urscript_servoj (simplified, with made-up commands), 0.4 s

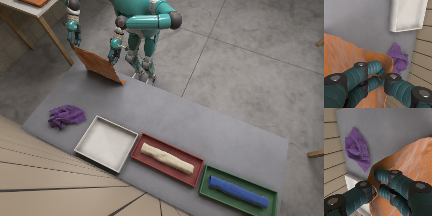R joints 122 65 -73 107 -106 77 71, 610 -113 281, 64 10 -76, -76 0 -64, 0, tips 0 -5 146, 12 3 147, -12 5 147. L joints 127 74 -84 109 -102 68 66, 611 169 273, 63 -10 -77, 77 -1 64, 0, tips 0 6 146, 12 -3 147, -12 -3 148. Torso joints 411. Base. Camera 1120 727 1116, -39 -16 -91, -42 91 2
right: servoj([2.1278, 1.1352, -1.2813, 1.8606, -1.8550, 1.3358, 1.2369])
right: rq_move(255)
right: set_thumb([0.000, -0.005, 0.146])
right: set_index([0.012, 0.003, 0.147])
right: set_middle([-0.012, 0.005, 0.147])
left: servoj([2.2233, 1.2970, -1.4734, 1.9003, -1.7749, 1.1825, 1.1476])
left: rq_move(255)
left: set_thumb([0.000, 0.006, 0.146])
left: set_index([0.012, -0.003, 0.147])
left: set_middle([-0.012, -0.003, 0.148])
set_torso([0.411])
set_base([0.000, 0.000, 0.0000])

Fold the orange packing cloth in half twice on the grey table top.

right: servoj([2.0971, 1.0800, -1.2916, 1.7291, -1.8499, 1.3011, 1.1546])
right: set_thumb([0.000, 0.010, 0.139])
right: set_index([0.012, -0.009, 0.141])
right: set_middle([-0.012, -0.007, 0.142])
left: servoj([2.1849, 1.2279, -1.4799, 1.7665, -1.7604, 1.1588, 1.0722])
left: set_thumb([0.000, -0.009, 0.139])
left: set_index([0.012, 0.009, 0.141])
left: set_middle([-0.012, 0.010, 0.141])
